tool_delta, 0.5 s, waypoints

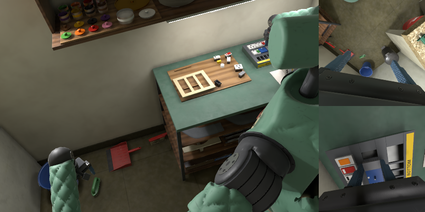R 636 1191 1477, -1 100 1, 26 1 -97, 45. L -456 982 439, 0 100 0, -65 0 -76, 110. Base. Camera 2076, -9 76 64, 99 12 0

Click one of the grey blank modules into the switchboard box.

R500501506500500500490 L499499500 B500500500
